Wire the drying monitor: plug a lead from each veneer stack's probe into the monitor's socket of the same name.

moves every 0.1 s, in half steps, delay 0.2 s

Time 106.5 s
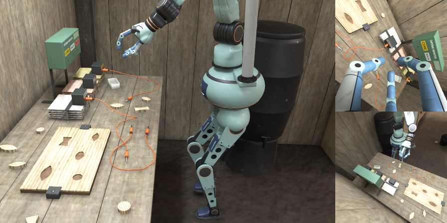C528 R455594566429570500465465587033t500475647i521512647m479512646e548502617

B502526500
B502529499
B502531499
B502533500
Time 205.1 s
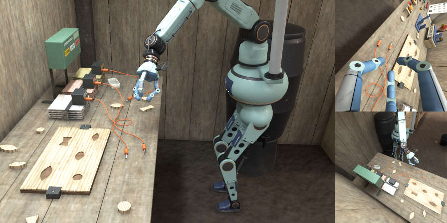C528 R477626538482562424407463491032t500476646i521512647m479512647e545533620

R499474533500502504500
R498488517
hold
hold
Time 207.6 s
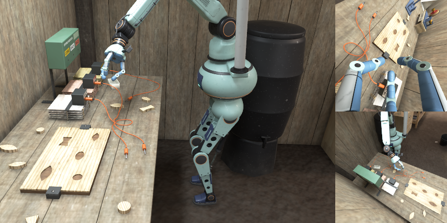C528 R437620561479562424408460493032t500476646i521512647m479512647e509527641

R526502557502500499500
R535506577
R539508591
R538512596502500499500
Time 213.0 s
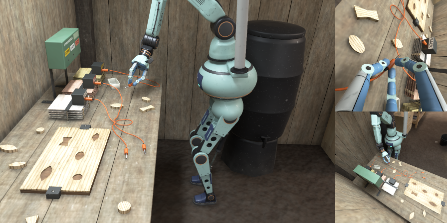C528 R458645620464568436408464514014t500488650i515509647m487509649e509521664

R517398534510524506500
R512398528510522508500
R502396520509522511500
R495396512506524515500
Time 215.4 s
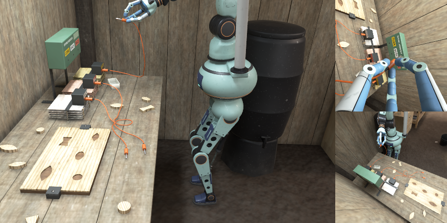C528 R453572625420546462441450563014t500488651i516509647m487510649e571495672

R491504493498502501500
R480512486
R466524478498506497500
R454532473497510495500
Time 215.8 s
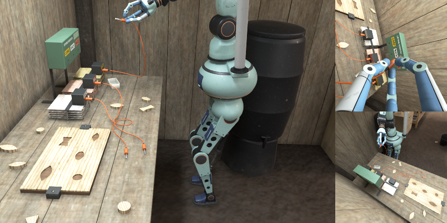C528 R452573624420546462442450564014t500488651i516509647m487510649e570495672

R449538468497510495500
R445540465500512496500
R444542463500514493500
R445542465500514493500
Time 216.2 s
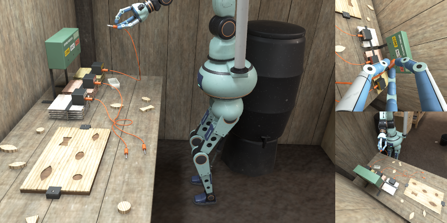C528 R440581617419549468445454569014t500488651i516509647m487510649e553497665

R442544464500514493500
R442546464499514491500
R442550464499516491500
R442552464501516490500
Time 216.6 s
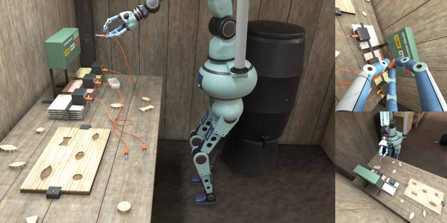C528 R429589610419553475449456574014t500488651i516509647m487510649e541501659

R444554468501516490500
R444558472501516490500
R448560475501516490500
R453562479503516489500
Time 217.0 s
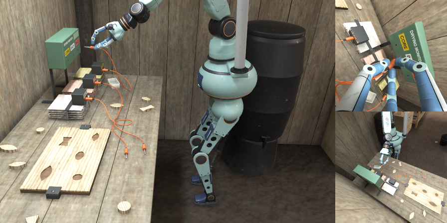C528 R415603602421560486455460580014t500488651i516509647m487510649e523513646

R467548487501510490500
R480532493500506493500
R492516498
R497504499
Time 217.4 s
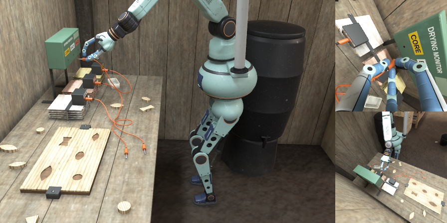C528 R407614599425566493459462583014t500488651i516509647m487510649e514522640

hold
hold
R492498498498496501500
R484496496498492501500
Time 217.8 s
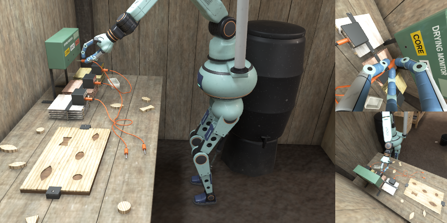C528 R406614599425566493460462583014t500488651i516509647m487510649e514523640

R478496494499490503500
R480496493499488503500
R488496495
hold
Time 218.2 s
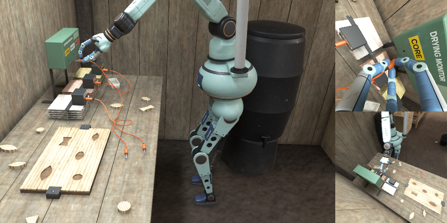C528 R402614598425565488454462580014t500488651i516509647m487510649e512524641

hold
hold
R496502500
R491502501
R484502500502498499500
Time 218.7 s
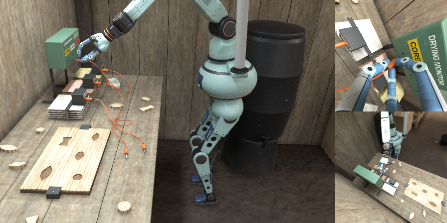C528 R402613597425564487454462580014t500488651i516509647m487510649e511525641

R479502500
R479502500
R481500499
R488500500
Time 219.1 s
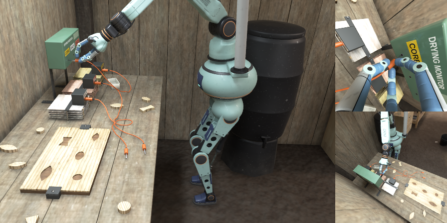C528 R399614598425565487453462579014t500488651i516509647m487510649e510526641

R493500500
R496502500
R497504499
hold
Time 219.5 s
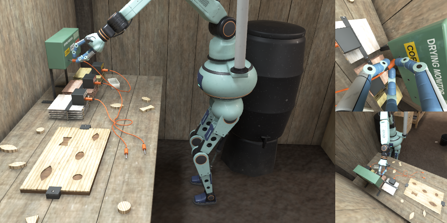C528 R396614598425565487453462579014t500488651i516509647m487510649e508528641

hold
hold
R498504501t500510496i496498500m504496498
R498506504
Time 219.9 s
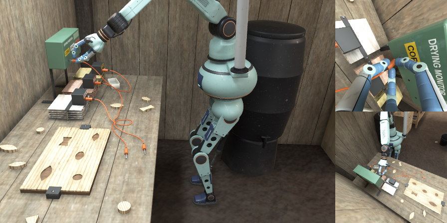C528 R396614598425565487453462579014t500488651i516509647m487510649e508528640

R497508502i496498500
R495508503i495497500
R495508503
Ri495497500
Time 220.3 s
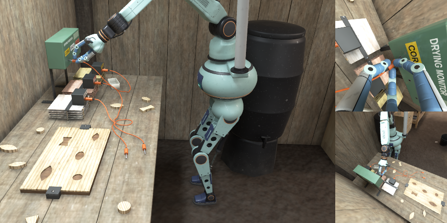C528 R396615598425565486453462579010t500490650i511506647m487511649e508529640

Ri495497500
Ri499499499
Rt500512495i496498497m507492496
hold
Rt500499500m497499500
Ri498499499m498499500
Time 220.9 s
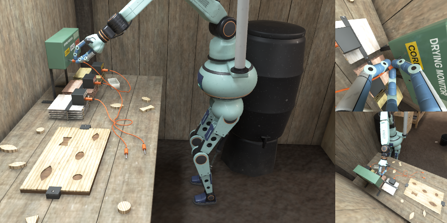C528 R396615598425565486453462579007t500491650i508505646m487511648e508529640

hold
Rt500498500m501499500
Ri499501501
hold
Rt500498500m500499500
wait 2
Rt500499500
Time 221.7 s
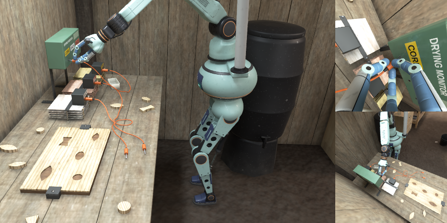C528 R395615598425564486453462579013t500485651i510504648m486511649e507529640

Rt500499500m499499500
Ri498500500
Rt500499500
R500508500500502500500t500495500i498500499
R503508501500508500500
R507508500502514499500m499500500
R512506500502516499500
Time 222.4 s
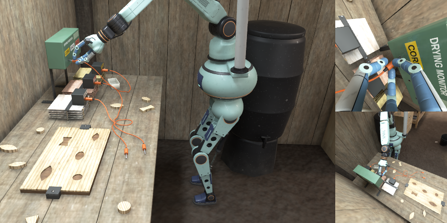C528 R395615598424564488455462581017t500481651i512505649m485510649e508529640

R512504500499516498500
R512504500499516498500
R509506499502516499500
R506504499
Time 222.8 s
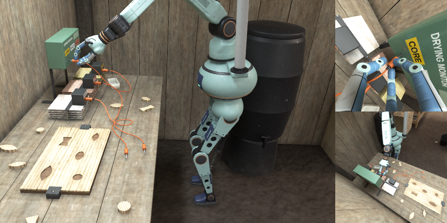C528 R398616598424564497464462585019t500479651i512506649m484510649e509529637

hold
hold
hold
R500504500
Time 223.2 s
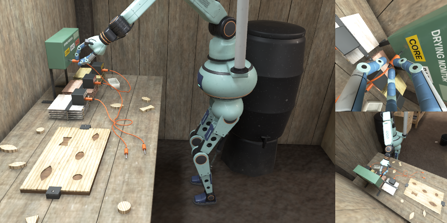C528 R398616598424564500468461586019t500479651i512506649m484510649e509530636

Rt500513496i503503499m509494498
Ri506505499
Ri505505499
Ri503503498m505496498
Rt500504498i498499499m507494497
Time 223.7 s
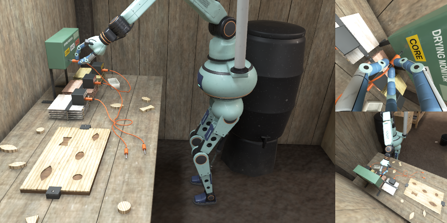C528 R398616598424565500468461586010t500490648i515509647m490506648e509530636

Rt500506496m509492495
Rt500508495i497497500m511491493
Rt500509494m511490492
Rt500511495m511489492
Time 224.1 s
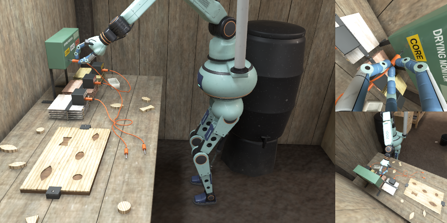C528 R398616598424565500468461586009t500490647i515510646m492506648e509530636

hold
hold
R496498500t500503500i498498500m502497499
R491494501i496497500m503496498
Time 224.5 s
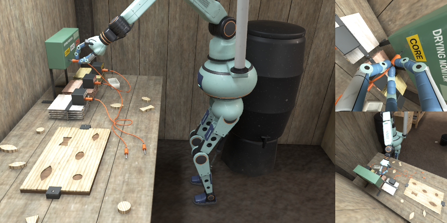C528 R399616598424565500468461586008t500491647i515509647m492506647e509530636

R488494500t500505499i496496500m504494497
R484498500t500508496i499499499m507493495
R482500501t500510494i500500499m509492494
R482502501t500512492i501501498m511492492
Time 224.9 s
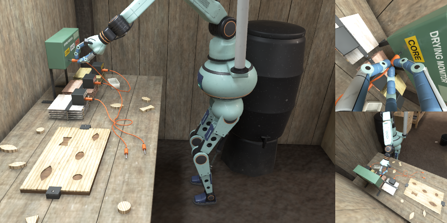C528 R397615598424565500468461586007t500489649i512507647m490505648e508531636

R482500501
R480502502t500502499i501501501m503499499
R476502502t500503500m505497499
R473504502t500505500m508497499
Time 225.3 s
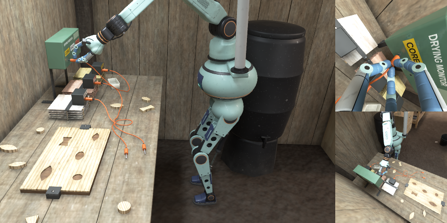C528 R395615598424565500467461586007t500491646i513508645m491505647e507532636

R473506502t500508499m512496498
R478502501t500510497i499499500m514495496
R479502503t500511495m516494493
R479504503
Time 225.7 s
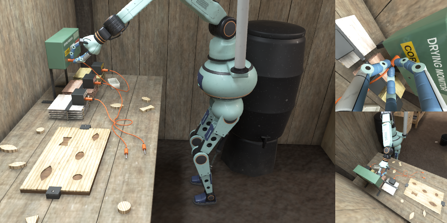C528 R393615598424565500467461586009t500490649i514508647m490505649e506534636

R485504502
R489502502
R495502503
R499500503
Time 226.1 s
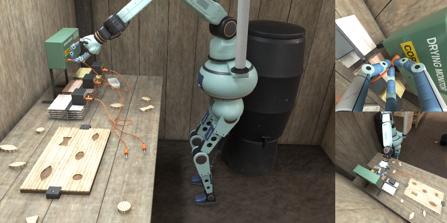C528 R393615598424565501467461586007t500491648i513508647m491505649e506533636

R499500503
hold
hold
Rt500488498i503502499m491504497
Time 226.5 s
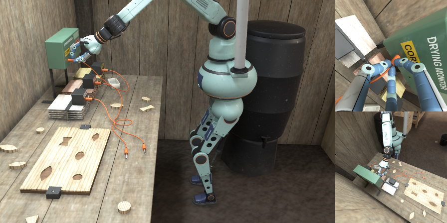C528 R393615598424565500468461586007t500491648i514508647m492506649e506533636

R499500503t500481497i509505499m484507496
Rt500479497i509505499m482508495
Rt500491500i506503500m489505499
Rt500500501i502501500m498501501
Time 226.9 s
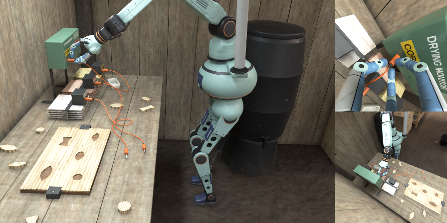C528 R393615598424565500468461586031t500475645i520511646m480511645e506532636

Rt500504501m502499502
hold
hold
Ri499500500
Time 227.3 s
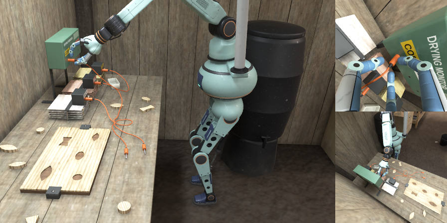C528 R393615598424565500468461586033t500475646i522512646m478512646e507532636

hold
R504496500
R511490498
R521480500
R528468500
R535454500
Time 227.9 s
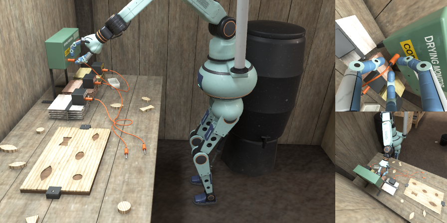C528 R396613598424565500468461586033t500475646i521512646m479512646e508530637

R539448500
R537454499
R528464500
R514480501
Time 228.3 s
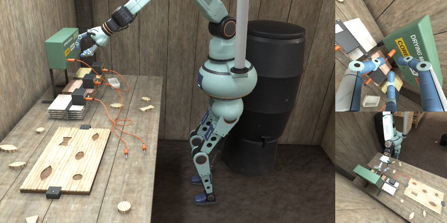C528 R404603598423564500468461586033t500475646i521512646m479512646e516522639

R504492500
hold
hold
hold
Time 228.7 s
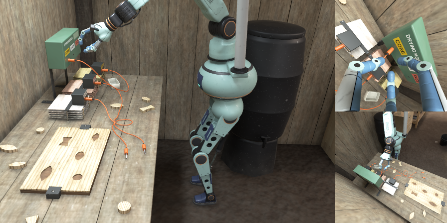C528 R406600598424565500468461586033t500475646i521512646m479512646e518520640

R508502490499496498500
R518504480499488498500
R534504466501480497500
R545508455501472497500
R554512445500466496500
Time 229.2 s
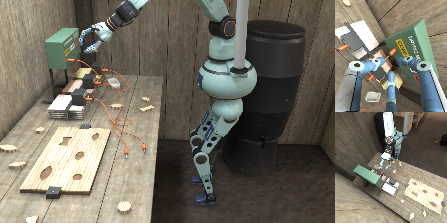C528 R408601595424565496462462584033t500475646i521512646m479512646e520518640

R558516441501464495500
R560520440499464494500
R559522442499462494500
R557526443500462496500
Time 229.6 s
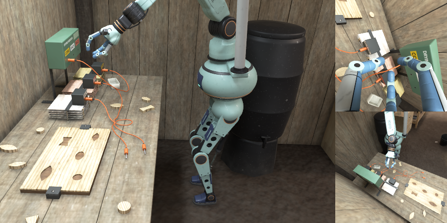C528 R421603582430568478442462572033t500475646i521512646m479512646e524515640

R556528444500464496500
R546526457498472497500
R531520470498482497500
R526518478498484497500
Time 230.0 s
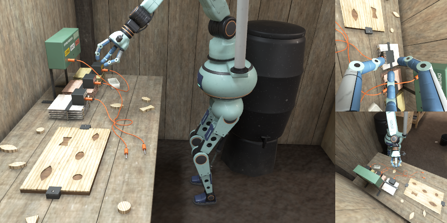C528 R433609570440569461424464554033t500475646i521512646m479512646e525515639

R524516477499484498500
R526518473499482498500
R540528461498476497500
R551538449498468497500
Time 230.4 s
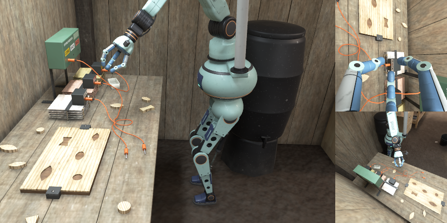C528 R439612564446570453417466544033t500475646i521512646m479512646e525516637

R557544443498462497500
R555546443497462499500
R553548444497464499500
R551550445496464500500
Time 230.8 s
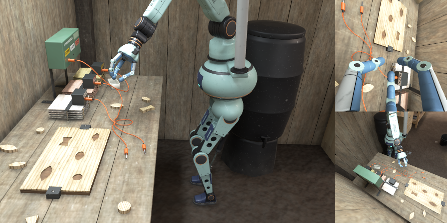C528 R450620552460570441408468523033t500476646i521512646m479512646e522520633

R548552447496464500500
R548556447496462500500
R548560447494462501500
R543562447495464503500
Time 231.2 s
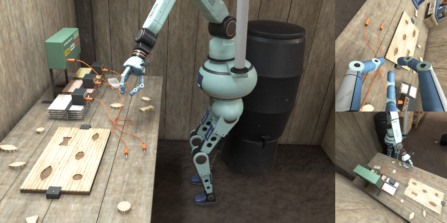C528 R462632540477568431405467499033t500475646i521512646m479512646e518528625

R540566446495464503500
R539568447493464504500
R536568454493466504500
R531564459493470504500
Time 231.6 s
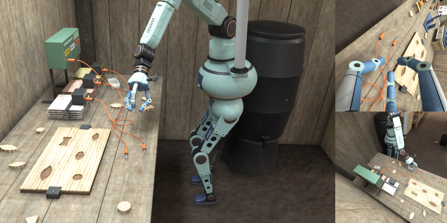C528 R472646528496565424410465474033t500476646i521512646m479512646e513542617

R522546471494478501500
R515530482496486500500
R506514494498494501500
R502504499
